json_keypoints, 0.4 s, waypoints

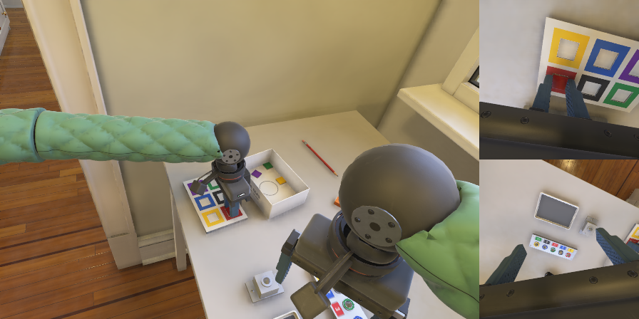R 641 -37 248, 0 0 -100, 0 100 0, 110. L 838 227 24, 5 -9 -99, 49 87 -6, 22. Camera 422 -7 643, 64 35 -69, 56 -82 10
{"right": {"points": [641.0, -36.4, 367.6, 640.7, -101.7, 247.8, 640.6, 28.3, 247.5]}, "left": {"points": [832.4, 238.4, 142.9, 848.3, 245.5, 22.3, 827.5, 209.1, 24.8]}}

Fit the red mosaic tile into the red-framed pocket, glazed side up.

{"right": {"points": [640.5, -36.0, 367.7, 640.3, -101.3, 247.9, 640.3, 28.7, 247.6]}, "left": {"points": [836.8, 226.8, 141.9, 845.5, 241.0, 21.9, 829.3, 212.5, 21.9]}}
